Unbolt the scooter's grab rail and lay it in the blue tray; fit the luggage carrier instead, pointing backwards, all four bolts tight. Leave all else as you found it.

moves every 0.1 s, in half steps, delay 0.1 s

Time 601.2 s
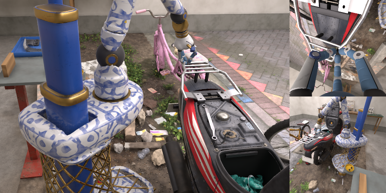C529 R559634575524595518404521516008t500488646i510506646m490505646e495524523

R555518410477494520500
R545530421477494522500
R537540433481494524500
R528552450486492520500
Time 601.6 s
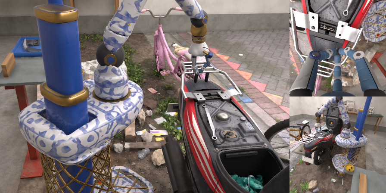C529 R569642556505600503400504508008t500488646i510506646m490505646e508529522

R518560460491494514500t500506497i493495496m506495496
R512556471495494507500
R507548478498494501500
R505534485t500507497
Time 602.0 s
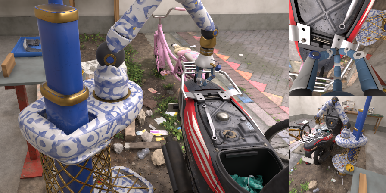C529 R571652550500600500400500504008t500487646i510505646m490505646e519536521

R504520489
R502510496500500500500
hold
R500500500
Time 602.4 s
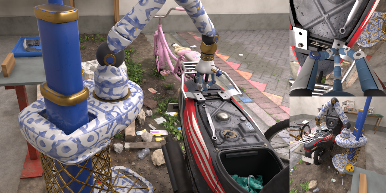C529 R572655549500600500400500503008t500487646i510505646m490505646e520537521

hold
hold
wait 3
R499506498
R499514496
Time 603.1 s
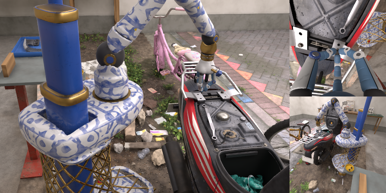C529 R572656548500600500400500503008t500487646i510505646m490505646e521537521

R499518493
R499518493
R499512496
hold
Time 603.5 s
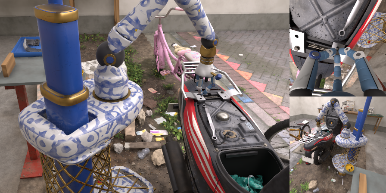C529 R571659547500600500400500503008t500487646i510505646m490505646e522539520

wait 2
R500500500
R500504500
R500506500
R500506500
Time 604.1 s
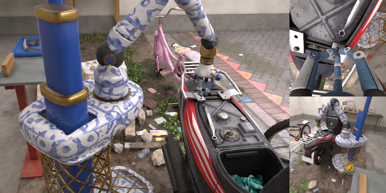C529 R571660547500600500400500503008t500487646i510505646m490505646e523539521

R500506500i494495496m506496497
R500506500
R500506500
R500506500
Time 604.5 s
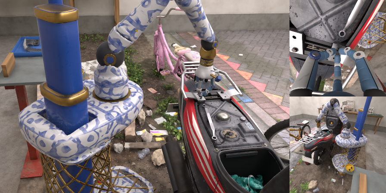C529 R572662547500600500400500503008t500488646i511505646m490505646e523540521

R500506500
R500510500t500508496i492494496m507494496
R500500500t500510495i491493495m509493495
Rt500506497i495495497m504496497
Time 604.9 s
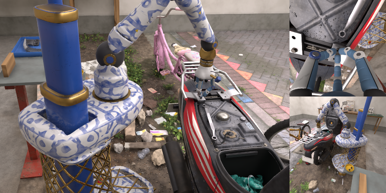C529 R571662547500600500400500503008t500488646i511505646m490505646e524540521

Ri496496498m503496498
Ri495495497m504496497
Rt500507496i493495496m506495496
Rt500508496i492494495m507494496
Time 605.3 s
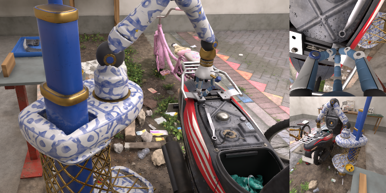C529 R572662547500600500400500503008t500488646i511505646m490505646e524540521

Rt500509495i491494494m508494495
Rt500507497i494495497m505495497
R500502500
hold
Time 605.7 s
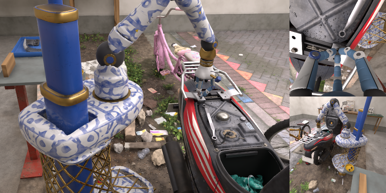C529 R572662547500600500400500503008t500488646i511505646m490505646e524540521

Rt500508496i492494496m507494496
Rt500509495i491494494m508494495
R499500498t500511495i490493494m510493494
R498498501
Rt500509496i492494495m508494495
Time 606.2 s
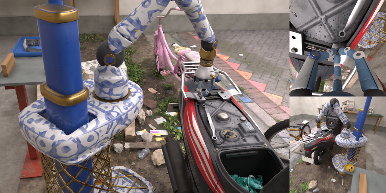C529 R571662547500600500400500503008t500488646i510505646m490505646e523540521

R504496502t500507497i494495497m505495497
Ri494495496
Rt500507496
R500502500
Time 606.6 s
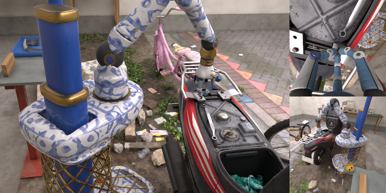C529 R572661547500600500400500503008t500488646i511505646m490505646e523540521

hold
R500502500
R500502500
R500504500
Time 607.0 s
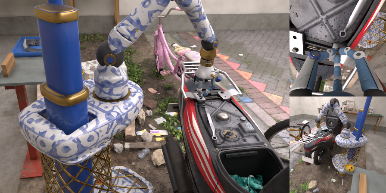C529 R572662548500600500400500503008t500488646i511505646m490505646e524540521

hold
R499504498t500508496i492495496m507494496
R499502498t500509496i491494495m508494495
R499498496t500510495i489493494m510493494
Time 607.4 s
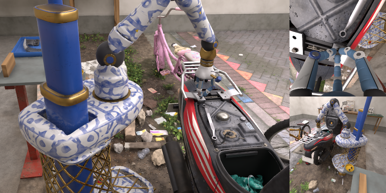C529 R572662547500600500400500503008t500488645i511506646m490505646e524540521

R500500497
Rt500508496i492494495m508494495
R500502500t500507497i494495497m506495497
R500504500
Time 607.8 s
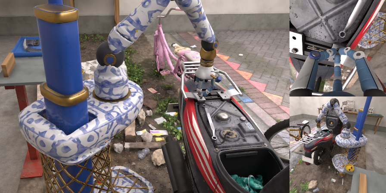C529 R572662547500600500400500503008t500488645i510505646m490505646e524540521

Rt500508496i492495496m507495496
R498504501t500509495i491494495m509494495
R496500498t500510495i490493494m510493494
R496500498
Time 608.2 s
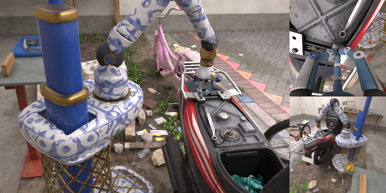C529 R572662547500600500400500503008t500488645i511505646m490505646e523540521

R497500500t500508496i491494495m508494495
R498498504t500507497i493495496m506495496
hold
R500500500
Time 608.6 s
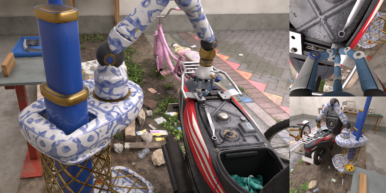C529 R571661547500600500400500503008t500488646i511505646m490505646e523539521

R502502499i493496496
R500502500
R500502500
R500502500
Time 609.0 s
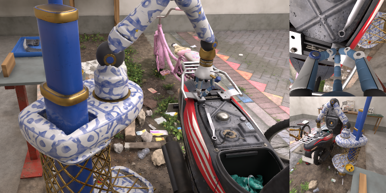C529 R571662547500600500400500503008t500488646i511506646m490505646e523540521

R500504500
hold
R500502500
R500502500
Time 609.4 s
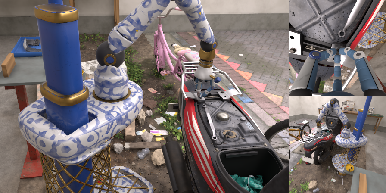C529 R571663547500600500400500503008t500488646i511506646m490505646e524540521

R500502500
R500502500
R500502500
R500502500
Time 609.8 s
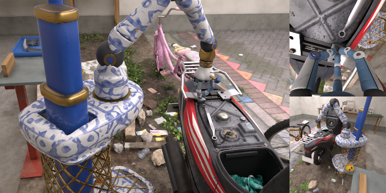C529 R571663547500600500400500503008t500488646i510506646m489505646e524540521

R500502500
R500504500
Rt500509496i492495496m507495496
Rt500510495i491494495m509494495
Rt500511494i490493494m510494494
hold
R500504500501500502500
R499502498
R500500500499500498500
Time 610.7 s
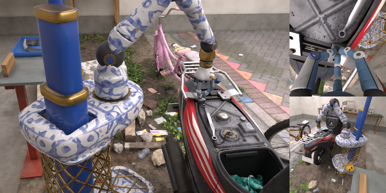C529 R571663547499600501400499503008t500488646i510505645m490505645e525541521

R500500500499500498500
hold
hold
hold
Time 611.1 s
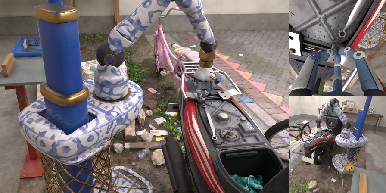C529 R571663547500600500400500503008t500488646i510506645m490505645e524540521

R500500500500548500500t500507496i494496497m506496497
R502500499500596500500
R502500499499614498500i493496496m506495497
R500500500497614500500t500509496i491495495m507493496
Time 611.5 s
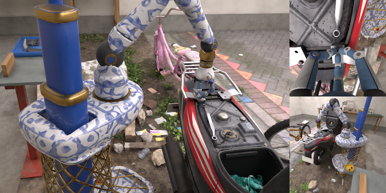C529 R571663547500600500418500557008t500488645i511505646m490506646e523540526

R500502500498614501500t500509495i490494494m509492495
R500502500500616500500t500510495i489494494m509492494
R500502500500614500500
R500502500498616501500
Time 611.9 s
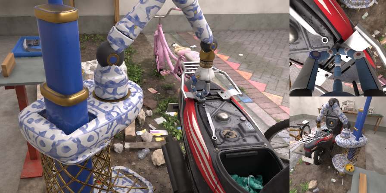C529 R571663547500600501489499599007t500489645i511505646m491505645e521539532

R500502500498616501500i488494494m508493496
R500502500497616500500
R500502500497616500500
R500502500500614500500e489508542
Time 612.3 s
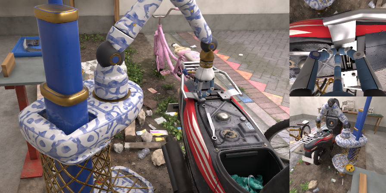C529 R571663547500600500569500572007t500488646i511505646m490505645e518540540

R500502500500616500500
R500502500498614501500
R500502500498616501500
R500502500497614500500
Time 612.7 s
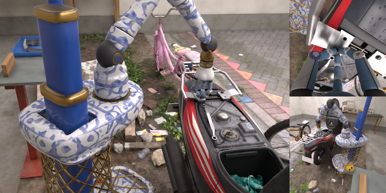C529 R571663547500600500599500483007t500488646i511505646m490505646e516542548

R500502500499616498500
R500502500500616500500i488496493m509494495
R500502500500614500500
R501502502500616500500
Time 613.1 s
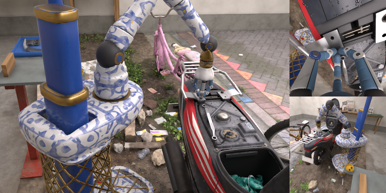C529 R571663547500600500560500420007t500488646i510505646m490504646e513545556

R501502502500616500500
R501502502498616501500
R501500502497614500500e487526543
R500496500499614498500
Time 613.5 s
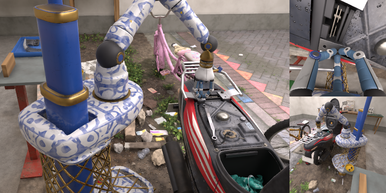C529 R571663547500600500477500403007t500488646i510506646m489505646e511550564

R502494499499616498500
R502494499500608500500
R500494500500566500500m511493494
R500496500500522500500i490493494m512493492
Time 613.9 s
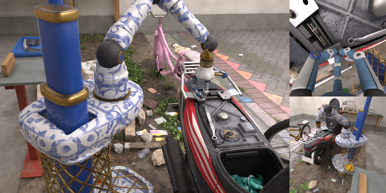C529 R571662547500600500419500442004t500492644i507506644m489505647e509554570

Rt500502499i494495497m510496494
Rt500498501i498497499m505499498
R500500500500500500500t500499501i497497498m506498497
Rt500501500i496496498m507497497
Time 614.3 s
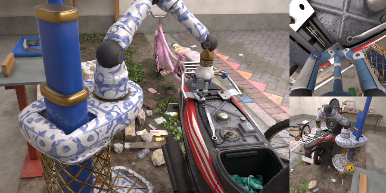C529 R571662547500600500417500444001t500492644i507505644m492504645e508554570

Rt500503499i494496497m508497496
Ri493495496m509496495
R500500500500500500500t500504498i492495495m510496494
Ri491494494m511495493
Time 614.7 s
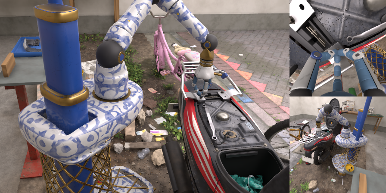C529 R571662547500600500417500444000t500493644i506504644m492503645e508553570

Rt500504498
Rm510495494
hold
Rt500502499i493496496m508497495
Rt500496501i500500499m501501499
Rt500490502i507504501m494505501
Rt500489503i510505502m492506502
hold
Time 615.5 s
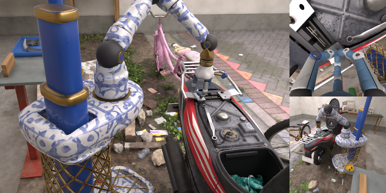C529 R571662547500600500417500444008t500487645i509506644m490506645e508553570

hold
R500498500500468500500i502501501
R500496500500420500500
R502494499500390500500
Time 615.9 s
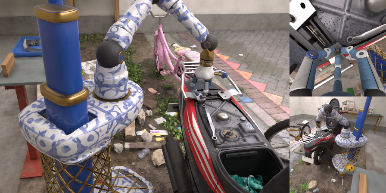C529 R571662547500600500429500429021t500481647i516509646m484509647e509551568

R500492500500382500500
R500494500500380500500
R500498500500380500500
R500500500501382502500
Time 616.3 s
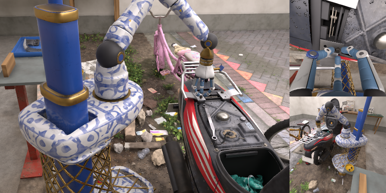C529 R571660547500600500509500400022t500481647i516509647m484509647e511545559

R500500500501382502500
R500500500501380502500e511486467
R500500500501382502500
R500500500501382502500
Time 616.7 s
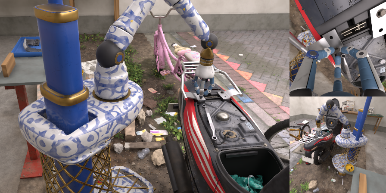C529 R571661547500600500584500445022t500481647i516509647m484509647e513542551

R500500500503380500500
R500500500502382499500
R500500500500380500500
R500500500500382500500
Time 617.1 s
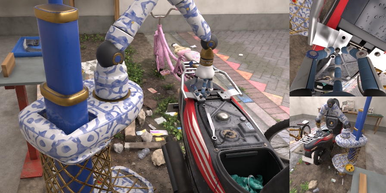C529 R571661547501600500595500531022t500481647i516509647m484509647e516539543

R500502500501382502500
R500502500501382502500
R500500500500382500500
R500500500500380500500
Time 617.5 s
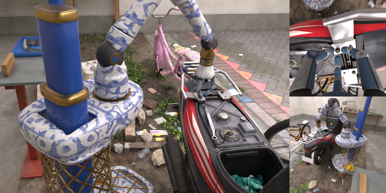C529 R571661548500600500535500594022t500481647i516509647m484509647e519538535

R499500498501382502500
R500500500501382502500e511500470
R500500500503382500500
R500502500502380499500
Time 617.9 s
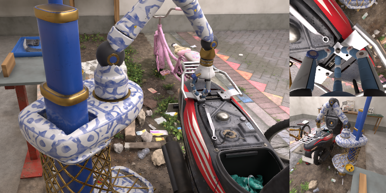C529 R571661548500600500449500586022t500481647i516509647m484509647e521538528

R500504497502380499500
R500506500500382500500
R500508500500384500500
R500508500500412500500
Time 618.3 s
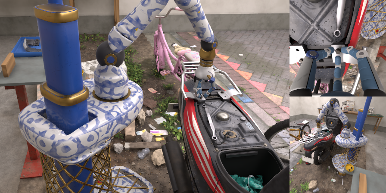C529 R572662547500600500401500514022t500481647i516509647m484509647e524540521

R500508500501458502500t500501500i499500500
Rt500506500i496497500m504497500
R500502500
Rt500506500i495497500m504497500
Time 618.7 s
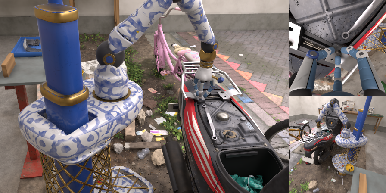C529 R572664547499600500401499484017t500485647i515508647m486508647e526541519

Rt500502499i498499499m502499499
Rt500504498i495497497m506497497
Rt500505497i493496496m507496496
R500502500500532500500t500506497i492496496m508496496
R500500500499580498500t500507497i492496496m509495496
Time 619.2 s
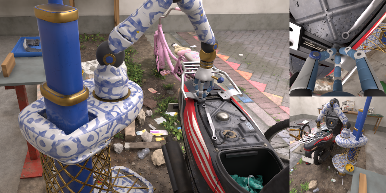C529 R572664547500600500401500487010t500488646i512506646m488507646e525541520

R497500500499610498500t500507497i491496496m509494495e486492542
R497500500500616500500t500508497i489496495m510493495
R500500500498618501500t500509496i488497494m510492494
R500502500498620501500t500510495i487496493m511492493
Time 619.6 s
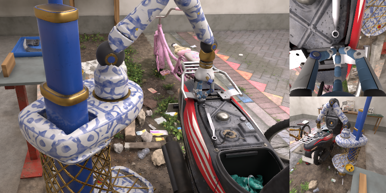C529 R571664547500600500430500571009t500489646i512505646m489507646e523540528

R498502501498618501500i486496493m512491492
R498500501500618500500
R498502501499618498500
R498502501497620500500
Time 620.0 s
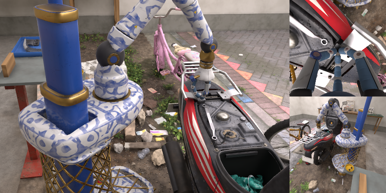C529 R571664547500600501500499600009t500489646i512505646m489506646e520539535

R498500501498620501500
R500500500500620500500
R500502500500620500500e487508543
R500502500500616500500
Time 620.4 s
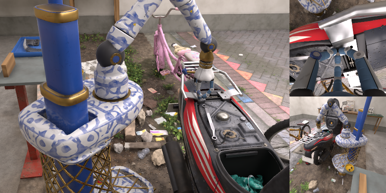C529 R571664547500600500579500561009t500489646i511505646m489506646e517541543

R500500500498616501500
R500500500498618501500t500510495i486497493
R499502498499620498500
R499502498499620498500
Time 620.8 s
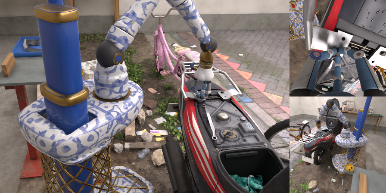C529 R571664548500600500597500478009t500489646i511505646m489506646e515543552

R499500498498620501500
R500500497498620501500
R499502498499618498500
R497502497499618498500
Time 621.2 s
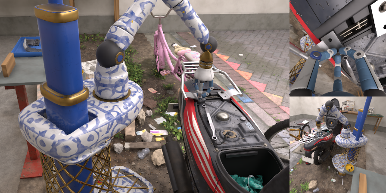C529 R571664548500600500543500410009t500489646i512505646m489506646e512547560

R497500497498618501500e487526543
R497502497498618501500i485498493m511491493
R497502497498620501500
R495502497500618500500
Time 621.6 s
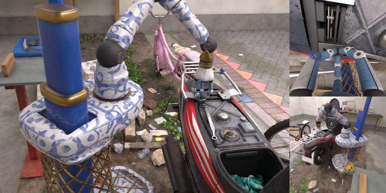C529 R571664548500600500456500410009t500489646i512505646m489506646e510552568

R495502497500586500500
R495500497498542501500
hold
Ri487497494m513494493
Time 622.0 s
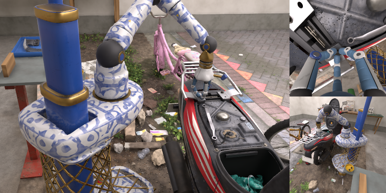C529 R571664547501600500417501444009t500488646i510506646m487504646e509555571

R500498500500500500500
hold
Ri489494494m515496493
hold
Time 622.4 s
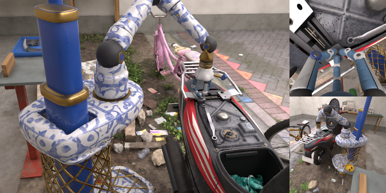C529 R572664547501600500417501444008t500489646i509508646m487504646e509555571

Ri490492493
Rt500505497i494496496m508498496
Rt500501500i499500500m501500500
Rt500499500i500501500m499500500
R499500498t500499500i501501500m498501500
Rt500498499i502501499
Rt500498500i502502500m498502500
Rt500496500i503502500m497502500
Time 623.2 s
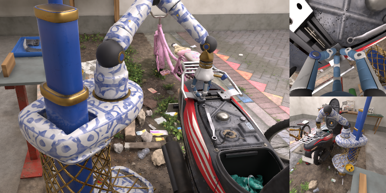C529 R571664547501600500417501444013t500487646i511509646m485505646e509555571

Rm498501500
hold
Rt500498500i502500500m500502500
R498498501500476500500i502499500
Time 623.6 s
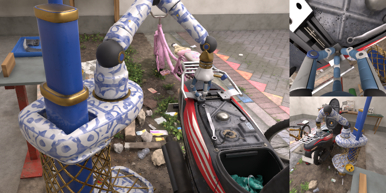C529 R571664547501600500417501444019t500483646i513511646m483506646e509555571

R497494500500428500500m501502500
R496490498500394500500
R499490498501382502500m500501500
R500492500501382502500i501500500
